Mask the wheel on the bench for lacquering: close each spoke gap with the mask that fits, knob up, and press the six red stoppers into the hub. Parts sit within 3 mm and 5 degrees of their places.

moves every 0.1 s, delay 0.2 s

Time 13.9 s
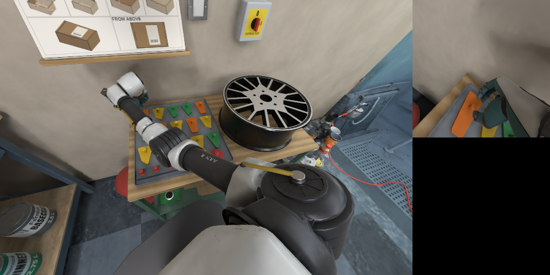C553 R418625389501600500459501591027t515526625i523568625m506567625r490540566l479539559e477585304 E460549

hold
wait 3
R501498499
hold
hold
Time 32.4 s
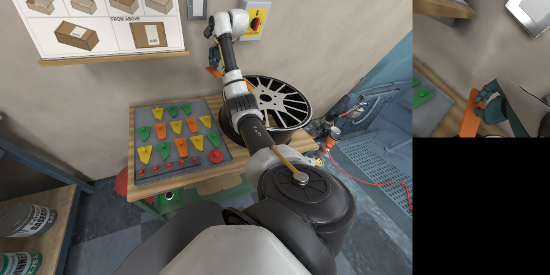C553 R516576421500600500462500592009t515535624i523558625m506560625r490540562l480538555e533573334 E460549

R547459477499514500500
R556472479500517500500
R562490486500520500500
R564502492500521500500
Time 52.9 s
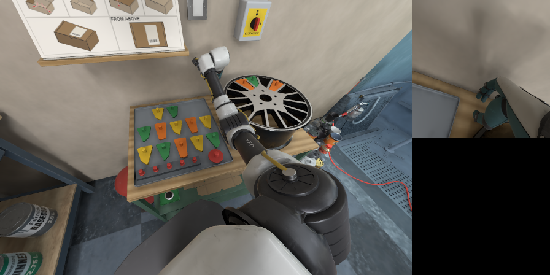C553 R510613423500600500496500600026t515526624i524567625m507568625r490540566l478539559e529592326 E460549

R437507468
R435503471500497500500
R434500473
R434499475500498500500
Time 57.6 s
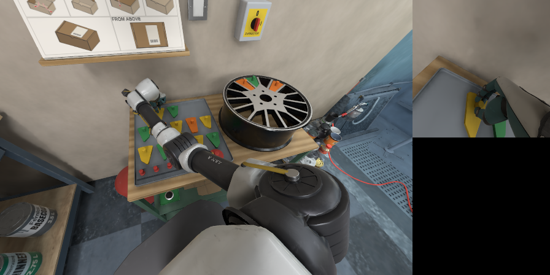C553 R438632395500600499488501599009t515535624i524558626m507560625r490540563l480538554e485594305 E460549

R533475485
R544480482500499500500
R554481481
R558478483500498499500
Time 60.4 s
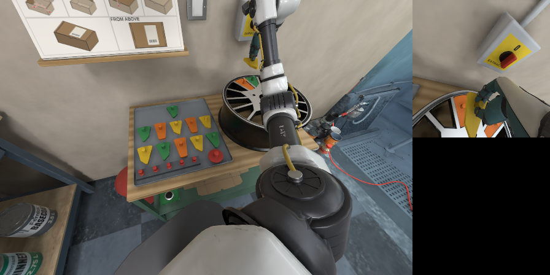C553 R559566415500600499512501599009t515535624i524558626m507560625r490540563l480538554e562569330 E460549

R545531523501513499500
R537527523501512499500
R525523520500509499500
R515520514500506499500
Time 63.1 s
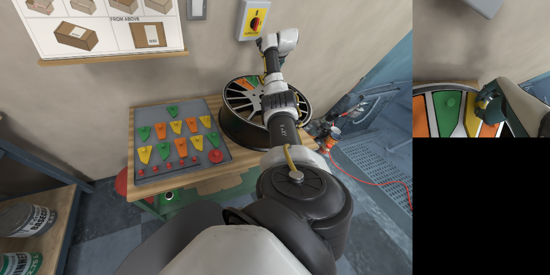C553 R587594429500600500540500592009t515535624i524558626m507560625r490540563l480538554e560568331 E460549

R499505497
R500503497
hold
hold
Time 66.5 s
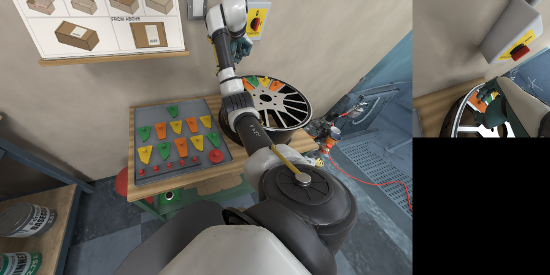C553 R534574417501600500559499580026t514526624i523568626m507567625r490540566l478539559e529573334 E460549

R477547517500473501500
R479548514500472500500
R478549509501473500500
R474548503501473500500
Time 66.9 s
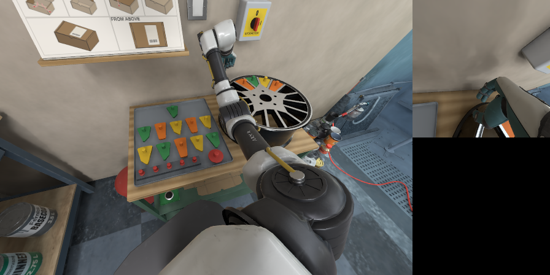C553 R523592424500600499530501595026t514526624i523568626m507567625r490540566l478539559e528581331 E460549

R465546495501475501500
R457541487500478501500
R449533479500484501500
R443525474500489500500
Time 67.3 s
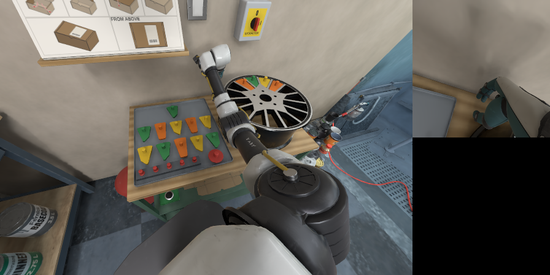C553 R511611425500600500495500600026t514526624i523568626m507567625r490540566l478539559e529589327 E460549

R440518471501494500500
R439513470
R439509470
R439506471500502500500
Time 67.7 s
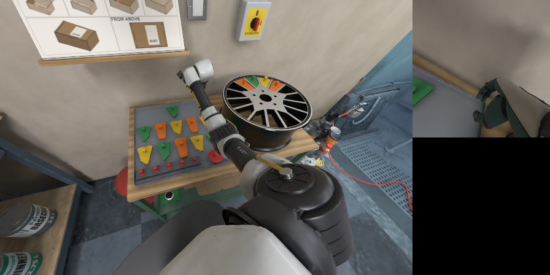C553 R486622414500600500482500598026t514526624i523568626m507567625r490540566l478539559e517600319 E460549

R443504474500504500500
R450502478500504500500
R461501483500503500500
R473500487500503500500
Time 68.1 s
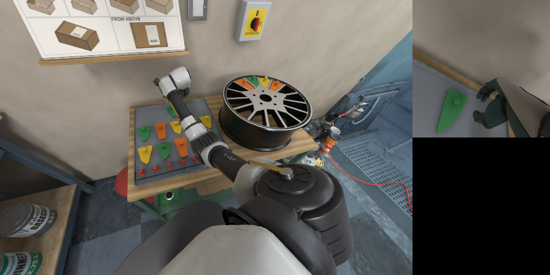C553 R467624405500600500485500599026t514526624i523568626m507567625r490540566l478539559e505601313 E460549

R486499493
hold
hold
hold
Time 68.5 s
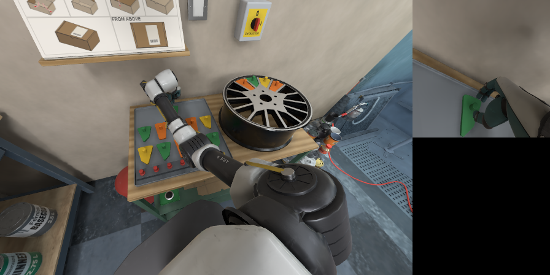C553 R457625401501600500488500599026t514526624i523568626m507567625r490540566l478539559e496600309 E460549

hold
hold
R500498500
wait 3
R501507498t501505500i500494500m500495500
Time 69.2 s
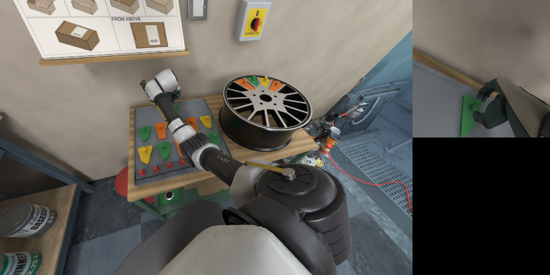C553 R457625402500600500488500599026t514526624i523568626m507567625r490540566l478539559e496600309 E460549

R501515498
R501520498t500505500i500493499m500495500
R500515499t500504500i500493499m500495500
R500509499t500504500i500494500m500495500
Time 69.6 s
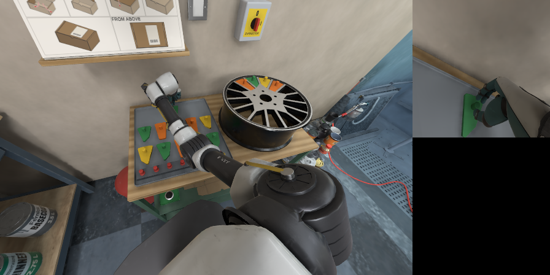C553 R457629401500600500488500599018t515530624i523563626m507563625r490540566l478539559e497601309 E460549

Rt500504500m500495500
R500500499t500502499i500500499m500499499
Rt501507498i500498499m499498499r500500499l501500499
Rt501511496i499496498m499496497r500500497l501500497
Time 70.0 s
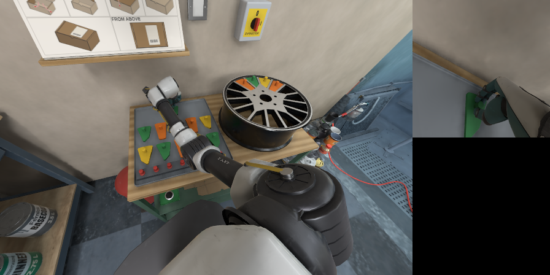C553 R457633402500600500488500599011t515533625i524558626m507559626r490540566l478539559e497602308 E460549

Rt501511496
Rt501511497i499495498m500494498r500500497l501500497
Rl501499499
R500498498l501499499
Rm500495498l501499499
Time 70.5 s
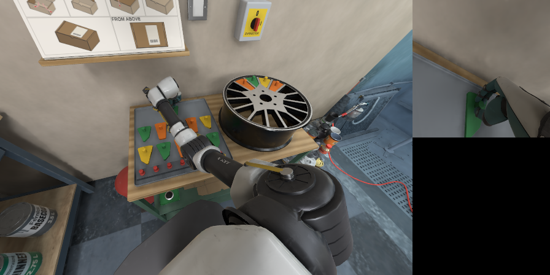C553 R457633402500600500488500599009t515534624i524557625m506559625r490540562l479539556e497602308 E460549

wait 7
R500488499
R501477498
R507469494500498501500
R516469488500495500500
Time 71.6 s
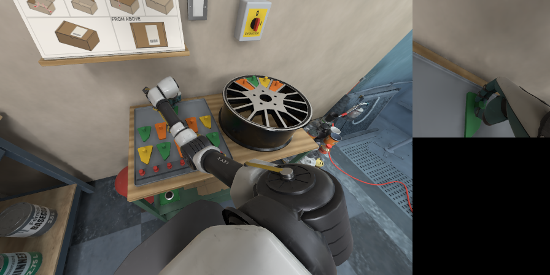C553 R458632401501600500488500599009t515534624i524558625m506559625r490540562l480538555e497602308 E460549

R530473481500491500500
R541475476500488500500
R549474475500487500500
R551468478500487500500
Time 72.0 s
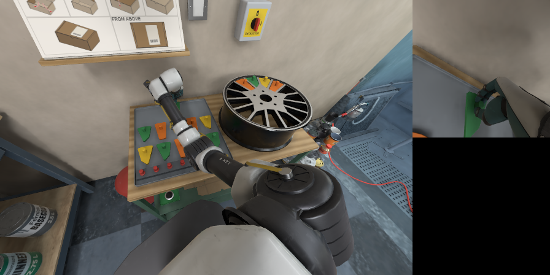C553 R465621397500600500480500598009t515534624i524558625m506559625r490540562l480538555e506607308 E460549

R549460484499489500500
R548453491499492499500
R544447500
R541443509499501500500
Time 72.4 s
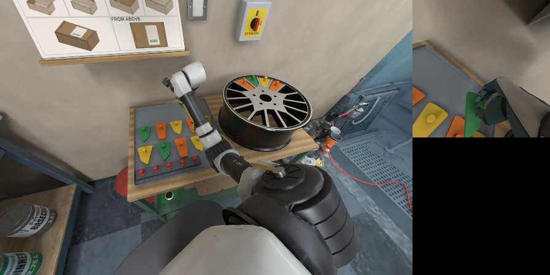C553 R484608389500600500465500594009t515534624i524558625m506559625r490540562l480538555e526608313 E460549

R537441516499506500500
R534443522500511500500
R531447526500516500500
R532450528500520500500
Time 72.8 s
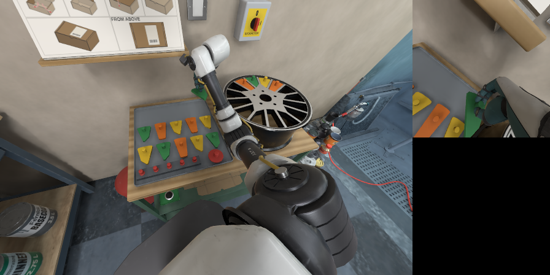C553 R498590393500600500466500594009t515534624i524558625m506559625r490540562l480538555e535598322 E460549

R532456527500524500500
R535462526501526500500
R538470524501528499500
R541476521501529499500
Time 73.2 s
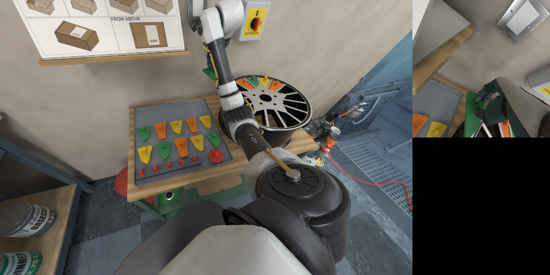C553 R511571404499600499490501600009t515534624i524558625m506559625r490540562l480538555e531583331 E460549

R544484515500529499500
R549490511501529499500
R554496506501529499500
R557500502501528499500
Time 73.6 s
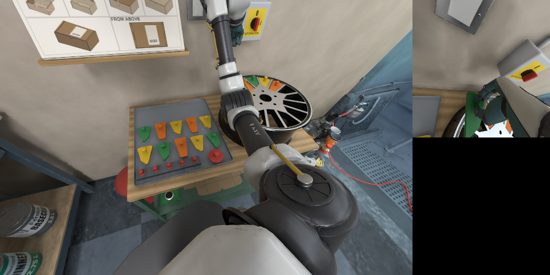C553 R529561413499600499532501595009t515534624i524558625m506559625r490540562l480538555e529569335 E460549

R559505498500525499500
R561509496500524499500
R563512493500522499500
R563514491500520500500
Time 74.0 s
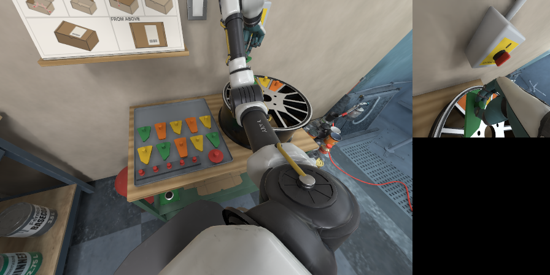C553 R551563414500600500564501577009t515534624i524558625m506559625r490540562l480538555e539568336 E460549

R564516490500518500500
R564518490500517500500
R564520490500516499500
R563522491500514499500
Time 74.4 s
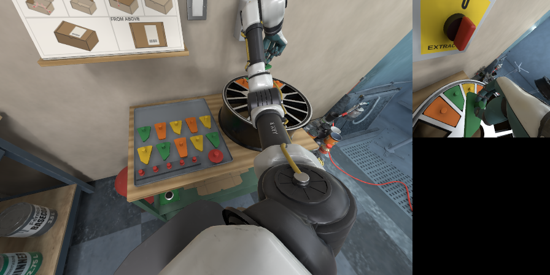C553 R576569412499600500582501557009t515534624i524558625m506559625r490540562l480538555e555569332 E460549

R562524492500513500500
R561526494501512500500
R551526496501509500500
R537525498500506499500
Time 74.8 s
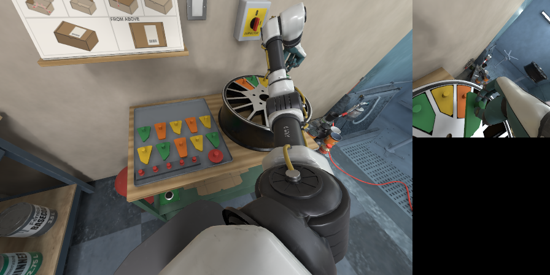C553 R601579409499600499592501540009t515534624i524558625m506559625r490540562l480538555e568568328 E460549

R520523498500504499500
R506520498
R500511497
R499503497
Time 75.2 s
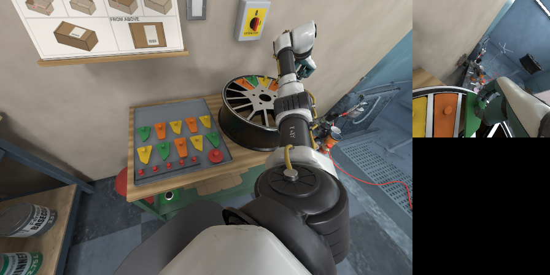C553 R614588409499600499594501533009t515534624i524558625m506559625r490540562l480538555e569567327 E460549

hold
hold
hold
hold
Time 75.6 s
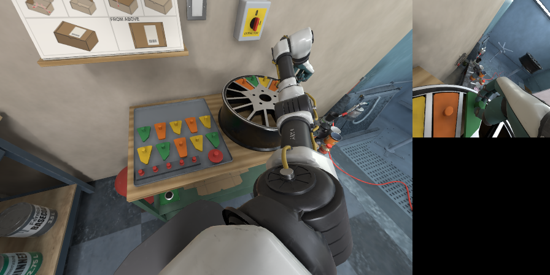C553 R614592410500600500595500532009t515534624i524558625m506559625r490540562l480538555e571569326 E460549

R498498497
R498498496
hold
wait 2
R498500497501498501500
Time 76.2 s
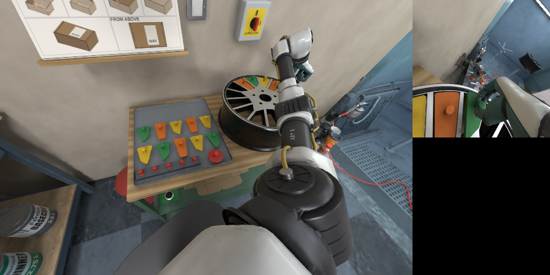C553 R614592409500600499595500532009t515534624i524558625m506559625r490540562l480538555e571569326 E460549

R498501497
R499502497500498500500
R500501497
R499502497
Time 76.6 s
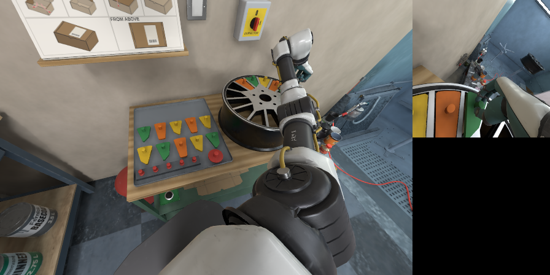C553 R613592409499600500594500534009t515534624i524558625m506559625r490540562l480538555e573569325 E460549

R500503497
R500503497
R500502497
R499504497
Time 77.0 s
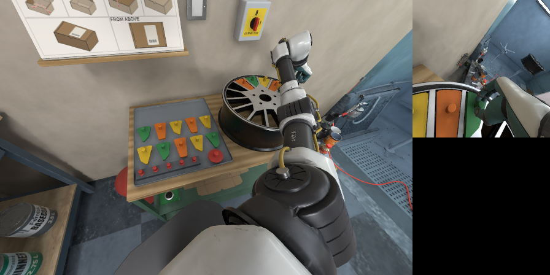C553 R613594410500600500594500535009t515534624i524558625m506559625r490540562l480538555e573570324 E460549

R499505497
R499504496
hold
hold
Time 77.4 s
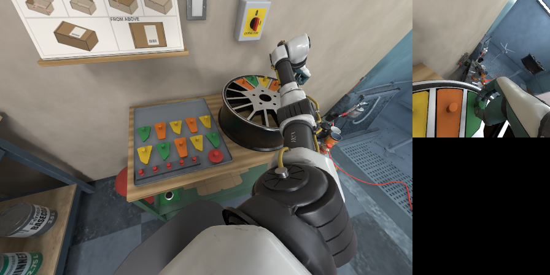C553 R613597410500600499594500535009t515534624i524558625m506559625r490540562l480538555e574571324 E460549

hold
Rt500505499i499498499m500497499l500500499
Rt500499500i500499500m500499500l500500499
Rt500498500i500502500m500502500l500500501
Rt500496500i500504500m500504500l500500501
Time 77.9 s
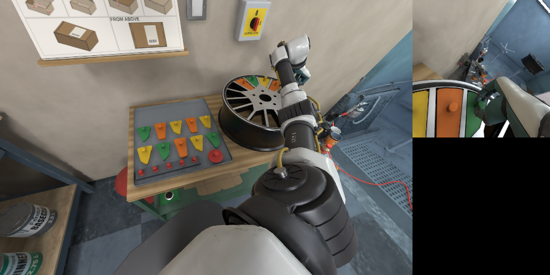C553 R613597409500600500594500535010t515534624i524558625m507559625r490540562l479538554e575571323 E460549

Rt500493500i500508500m500508500r500500501l500500501
Rt500494500i500508500m500507500r500500502l500500502
Ri500505500
Rt500499500m500501500r500500502
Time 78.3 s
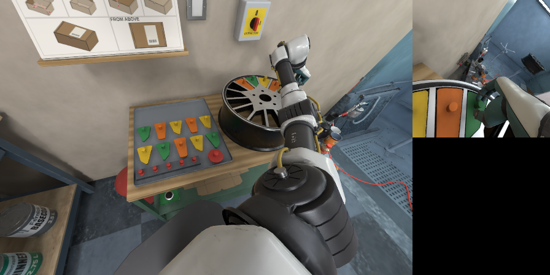C553 R613597409500600500594500535021t515528624i524564625m507565625r490540562l479538556e575571323 E460549

Rr500500502l501500501
R500497497r500500502l500500501
R500491497
R499482497l500501501
R495471496
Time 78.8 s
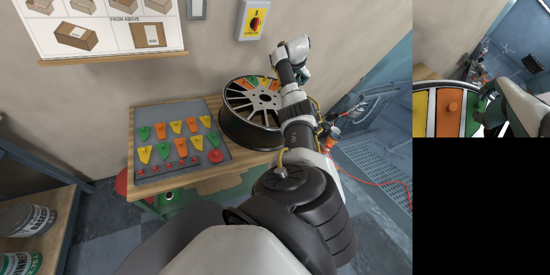C553 R613597409500600500594500535026t515526624i524567625m507567625r490540565l479538558e574571323 E460549

R487460495500499500500
R473455496500496500500l500500501
R456456498501492500500
R443463501500488500500
